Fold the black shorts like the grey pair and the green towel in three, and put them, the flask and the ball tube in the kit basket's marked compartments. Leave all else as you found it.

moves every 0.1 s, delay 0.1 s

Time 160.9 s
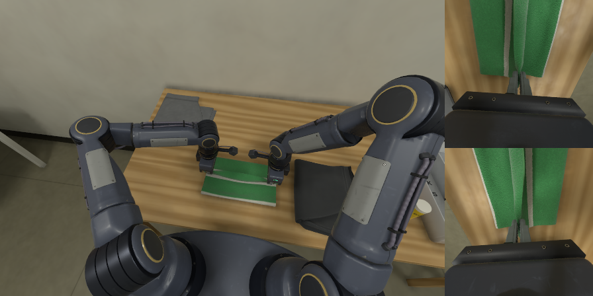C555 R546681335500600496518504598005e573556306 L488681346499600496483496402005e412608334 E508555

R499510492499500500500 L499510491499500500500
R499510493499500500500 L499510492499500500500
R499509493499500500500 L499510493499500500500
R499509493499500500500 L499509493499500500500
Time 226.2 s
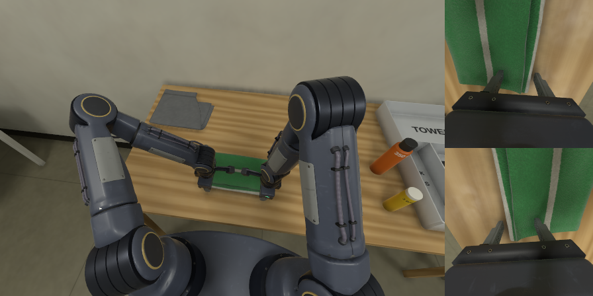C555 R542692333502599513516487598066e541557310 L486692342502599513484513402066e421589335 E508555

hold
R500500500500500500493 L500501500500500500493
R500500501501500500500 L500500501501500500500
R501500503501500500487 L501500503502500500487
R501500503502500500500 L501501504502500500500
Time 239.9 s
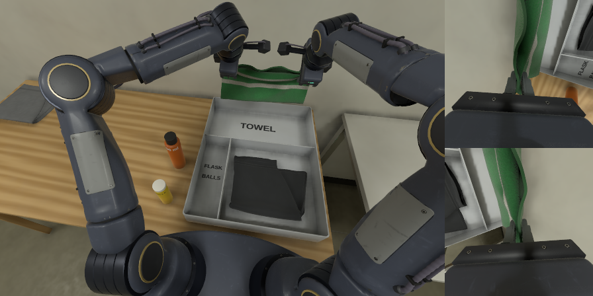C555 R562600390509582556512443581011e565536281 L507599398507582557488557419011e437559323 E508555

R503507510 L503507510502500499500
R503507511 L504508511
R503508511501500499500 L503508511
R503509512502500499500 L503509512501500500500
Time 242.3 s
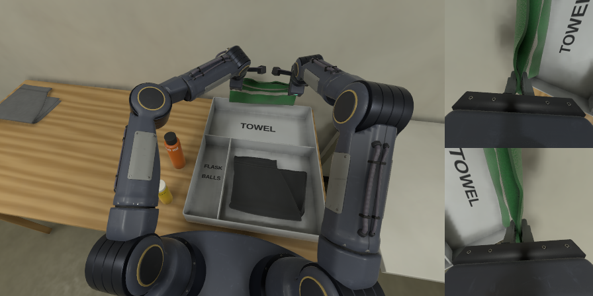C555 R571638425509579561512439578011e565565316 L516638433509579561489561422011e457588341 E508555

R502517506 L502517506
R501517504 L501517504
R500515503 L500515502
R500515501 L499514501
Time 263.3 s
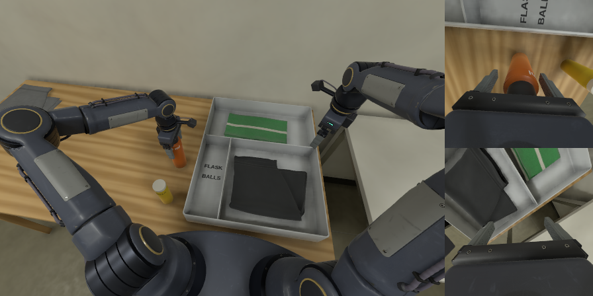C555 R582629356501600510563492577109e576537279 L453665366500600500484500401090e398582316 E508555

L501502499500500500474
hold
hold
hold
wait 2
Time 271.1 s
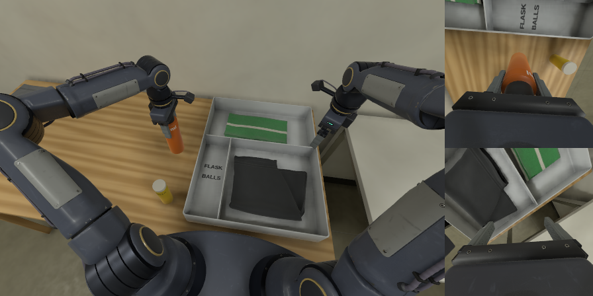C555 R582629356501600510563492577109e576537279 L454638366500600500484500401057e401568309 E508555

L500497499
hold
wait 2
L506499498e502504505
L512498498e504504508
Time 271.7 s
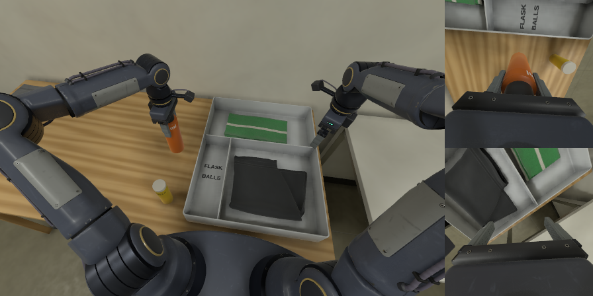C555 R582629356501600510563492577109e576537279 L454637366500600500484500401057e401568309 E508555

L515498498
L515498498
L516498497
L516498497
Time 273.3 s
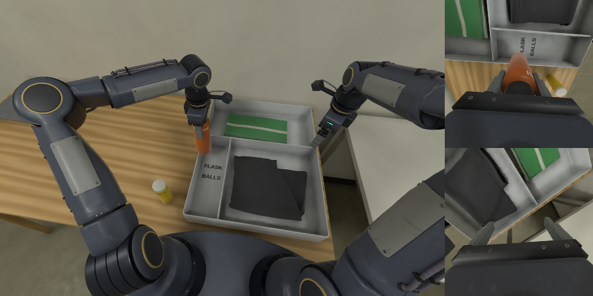C555 R582629355501600510563492577109e576537278 L483637364500600500484500401057e417569323 E508555

L516509498
L514515499e510511512
L509518499e506513511
L504518499
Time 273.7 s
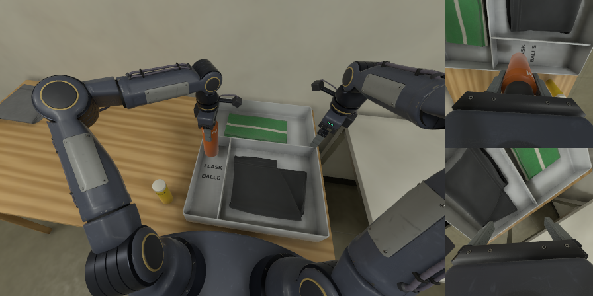C555 R582629356501599510563492577109e575537279 L490642364500600500484500401057e422573328 E508555

L500516499
L499515498
L499515498
L500515499
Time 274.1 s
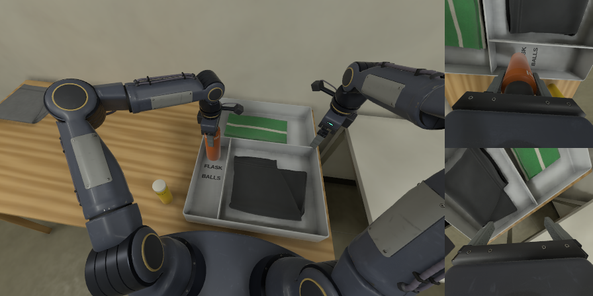C555 R582629355501600510563492577109e576537278 L491649364500600500484500401057e422576330 E508555

L500514499
L500513499
L500512499
L500512499
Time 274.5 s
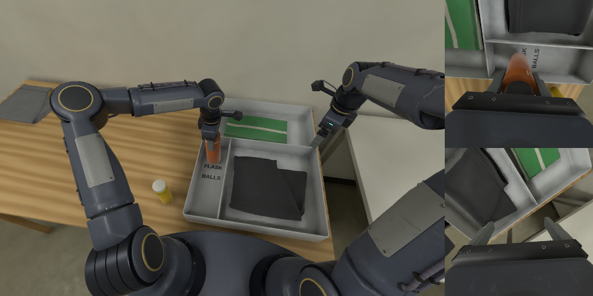C555 R582629355501600510563492577109e575537278 L491656364500600500484500401057e422579331 E508555

L500512499e501510505
L499511499
hold
L500501499
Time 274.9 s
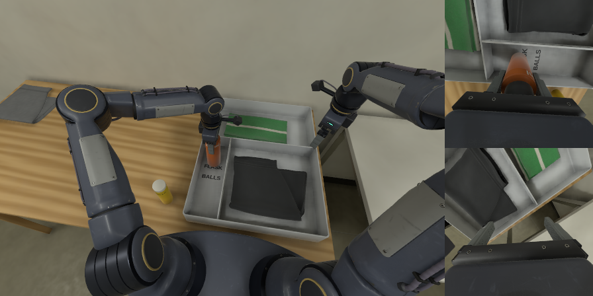C555 R582629355501600510563492577109e576537278 L491661364500600500484500401057e422582332 E508555

hold
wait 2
L500500499
L500501499
L500502499
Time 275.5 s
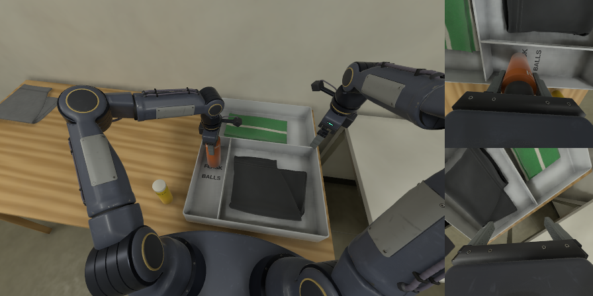C555 R582629355501600510563492577109e576537278 L491662364500600500484500401057e422582332 E508555

L499502499
L499502499
L500502499
L500502499
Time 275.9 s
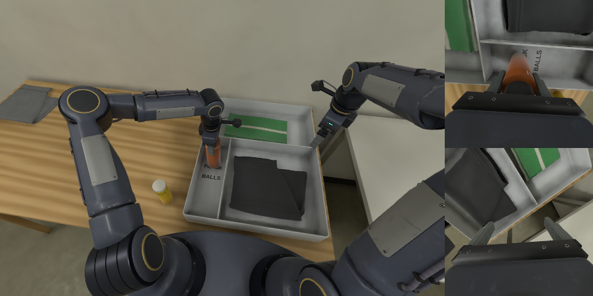C555 R582629355501600510563492577109e576537278 L491663364500600500484500401057e422583333 E508555

L500502499
L500502499
L500503499
L500499499
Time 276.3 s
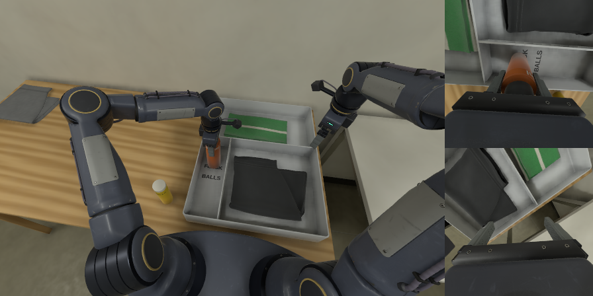C555 R582629356501599510563492577109e576537279 L491664364500600500484500401057e422583333 E508555

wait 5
L500499499500500500531
hold
hold
hold
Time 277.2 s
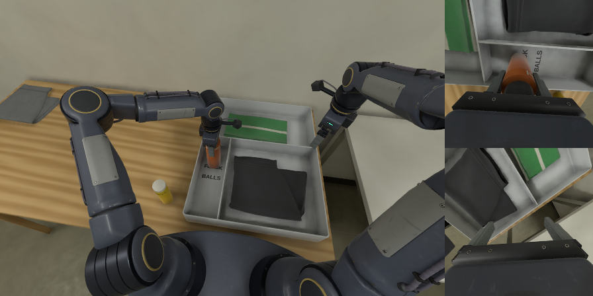C555 R582629355501600510563492577109e576537279 L491664364500600500484500401057e422583333 E508555

hold
hold
hold
hold
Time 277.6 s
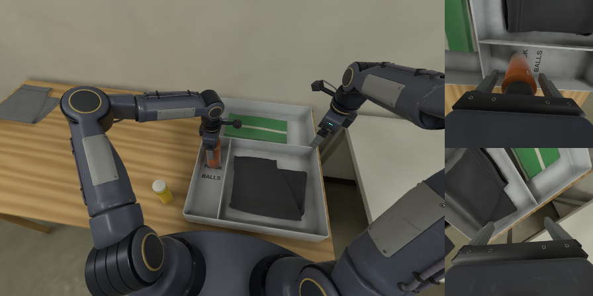C555 R582629355501600510563492577109e575537279 L491664364500600500484500401088e422583333 E508555

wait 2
L500490499
L500481499
L500477499501500500500
L500477498
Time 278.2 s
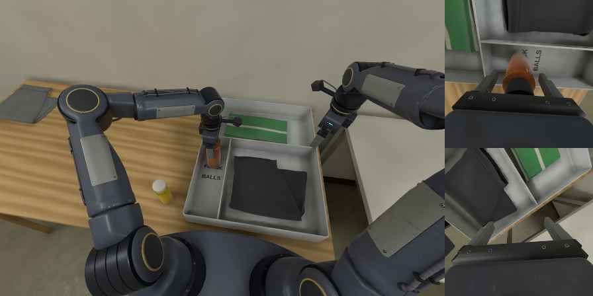C555 R582629355501600510563492577109e575537279 L491659364500600500484500401088e422579331 E508555

L499477498
L500476499
L500477499e500493496
L499477498e499494496
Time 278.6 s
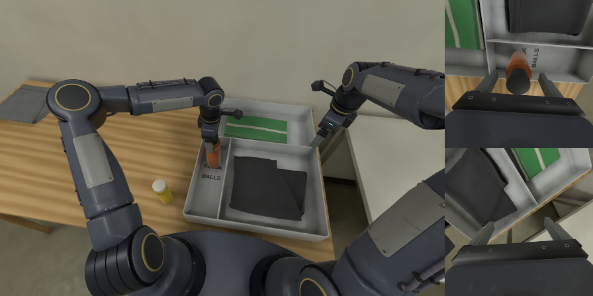C555 R582629355501600510563492577109e576537279 L491650364500600500484500401088e422575329 E508555

L495477496
L491477491500500500494
L485482483
L479486477
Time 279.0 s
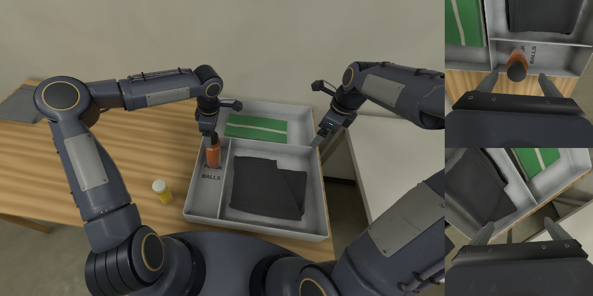C555 R582629355501600510563492577109e575537278 L488640362500600500484500401088e419569324 E508555

L475492476
L473497475e476490477
L472501475e476492476
L471502474e478491472
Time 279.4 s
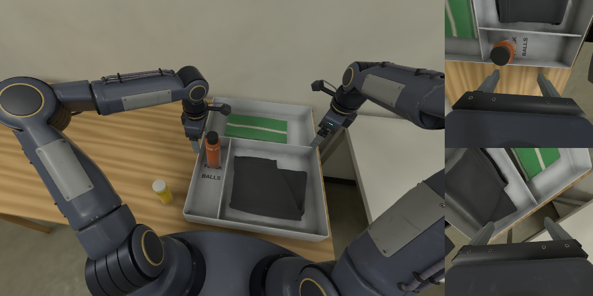C555 R582629356501600510563492577109e576537279 L478638352500600501484501401082e409565314 E508555

L470503473e479490469
L470503474e481490468
L471504475e483490468
L473505477e486491469
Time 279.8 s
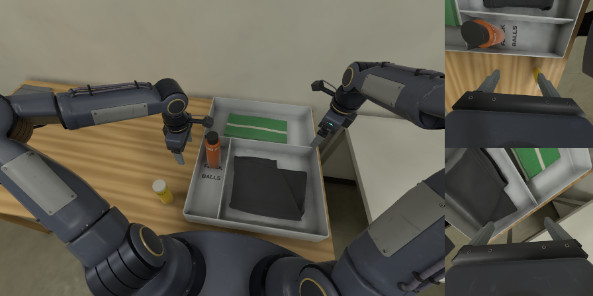C555 R582629356501600510563492577109e576537279 L466639341500600500484500401082e401560299 E508555

L476505479e489492471
L478505481e491493473
L482507483e493496478
L483509484e494498481
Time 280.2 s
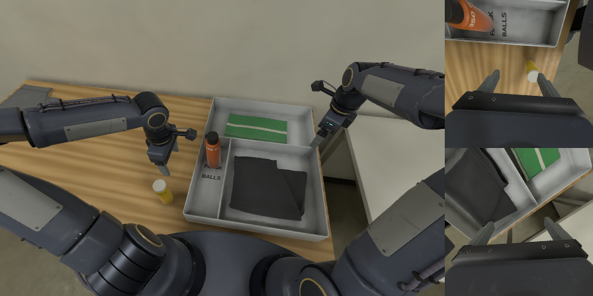C555 R582629356501600510563492577109e576537279 L456642333500600500484500401082e397557288 E508555

L485512486e494500485
L486514487e494501489
L488516488e494503492
L489515490e495504494
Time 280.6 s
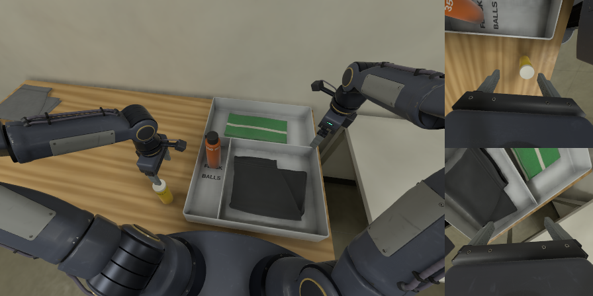C555 R582629356501600510563492577109e576537279 L450648328500600500484500401082e394557282 E508555

L490516491e495505496
L491514491e495504497
L495509494e497503499
Le499501500
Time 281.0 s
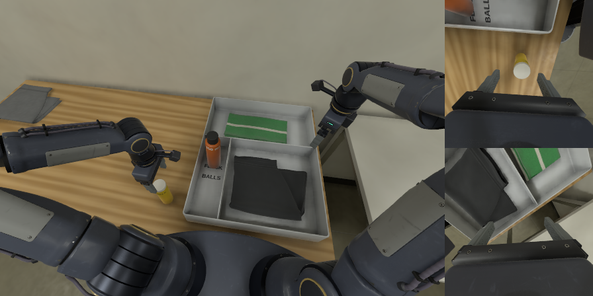C555 R582629356501599510563492577109e576537279 L446654324500600500484500401082e392558281 E508555

L500500499
hold
L500500499500500501495
L500505499
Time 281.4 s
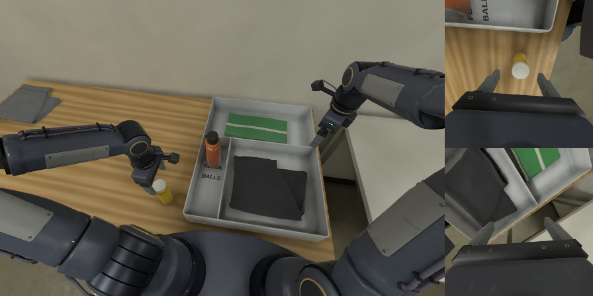C555 R582629356501600510563492577109e576537279 L446654324500600500484500401082e392558281 E508555

L500511499
L500516499
L500519499
L500522500
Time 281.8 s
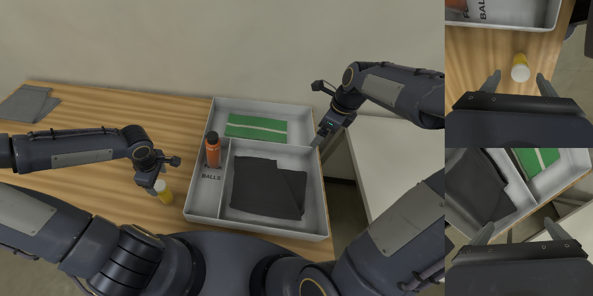C555 R582629356501600510563492577109e576537279 L446661324499600500484500401077e391562286 E508555

L499523499e492519516
L499523499
L500521499
L500518500
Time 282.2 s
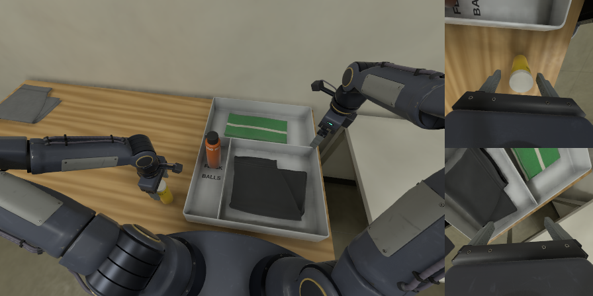C555 R582629356501600510563492577109e576537279 L445669324499600500484500401077e389568290 E508555

L500514499
L500507499
hold
hold
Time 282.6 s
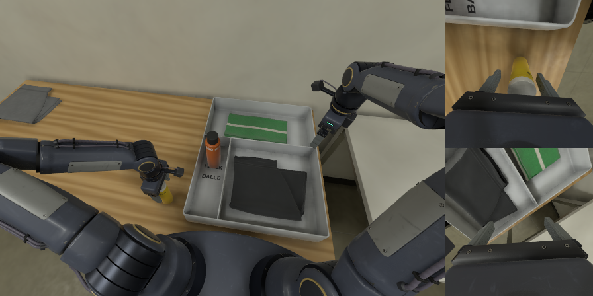C555 R582629356501600510563492577109e576537279 L445674324499600500484500401077e388572294 E508555

L500499499500500500495
hold
L500500499500500500495
hold
L501499499501500500495
L501499499501500500495
hold
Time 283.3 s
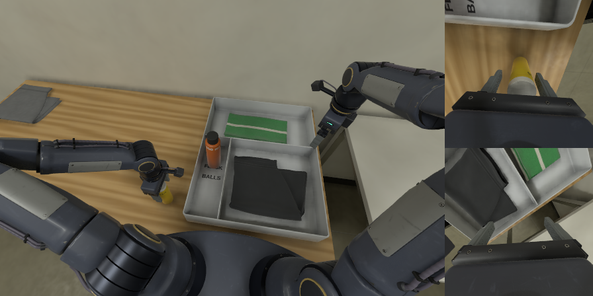C555 R582629356501600510563492577109e576537279 L445674324499600501484500401072e388572294 E508555

L500500499500500500495
hold
L500499500500500500495
hold
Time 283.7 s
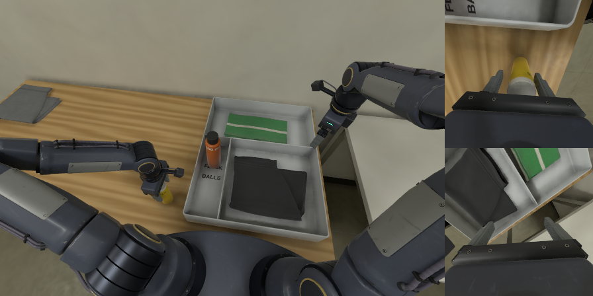C555 R582629356501600510563492577109e576537279 L445675324499600501484500401063e388572294 E508555

L500499499500500500495
hold
L500499499500500500496
hold
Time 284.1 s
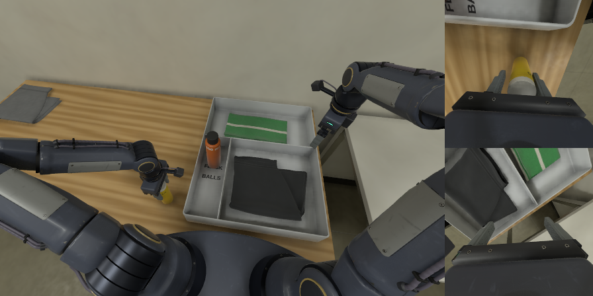C555 R582629356501600510563492577109e576537279 L445674324500600500484500401053e388572294 E508555

hold
L501500499500500500495
hold
L500500499500500500495
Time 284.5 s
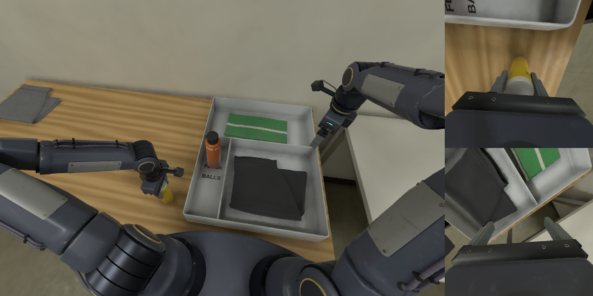C555 R582629356501600510563492577109e576537279 L445675324500600500484500401048e388572295 E508555

hold
L500499499500500500495
hold
L500499499500500500495
hold
L500499499500500500504
hold
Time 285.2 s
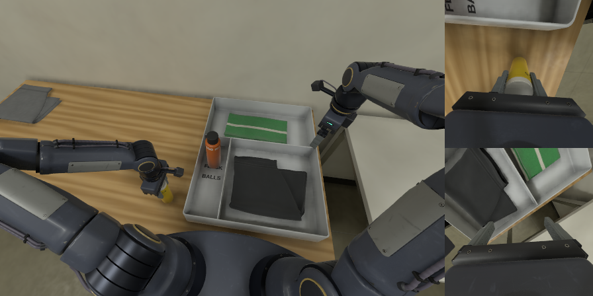C555 R582629356501600510563492577109e576537279 L445674324500600500483500401045e388572294 E508555

hold
L501497499
L501493499
L501490499
L501489499
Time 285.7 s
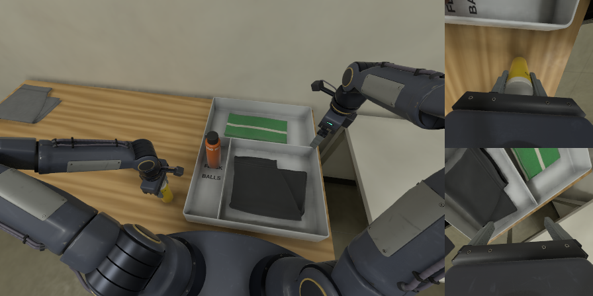C555 R582629356501600510563492577109e576537279 L445672324500600500484500401045e388570293 E508555

L501488499
L501487500
L501487500e501494493
L501486499
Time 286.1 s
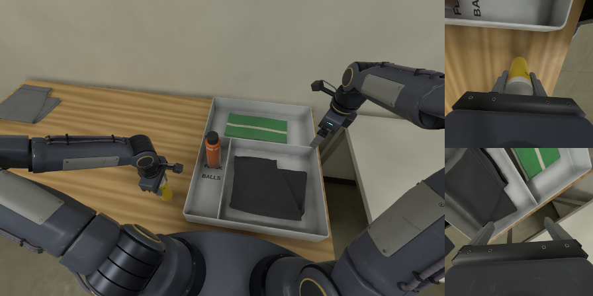C555 R582629356501600510563492577109e576537279 L446667325500600500483500401045e389567290 E508555

L501487499
L501489499
L501491499
L500492499
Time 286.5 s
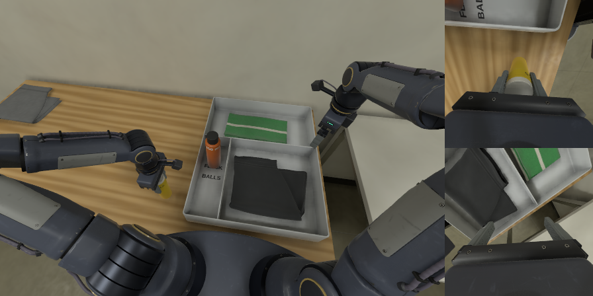C555 R582629356501600510563492577109e576537279 L446663325500600500484500401045e391563287 E508555

hold
L500498499
hold
hold
L501492499
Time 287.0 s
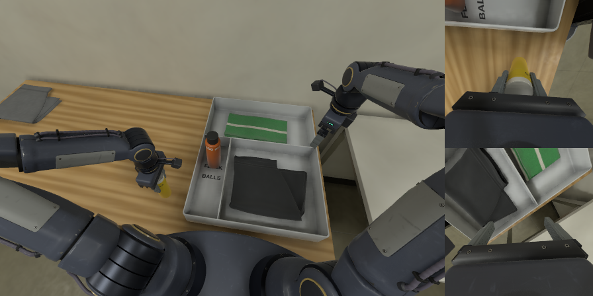C555 R582629356501600510563492577109e576537279 L446662325500600500483500401045e391563287 E508555

L501486499
L502482499
L502483499
L503482500e503493491
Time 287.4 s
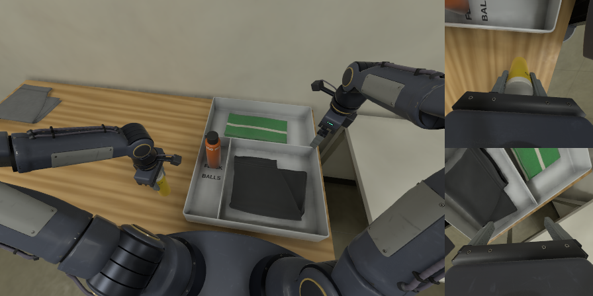C555 R582629356501600510563492577109e576537279 L447656325500600500484500401045e392559284 E508555

L504483500e502494493
L505484499
L505485499
L506489499
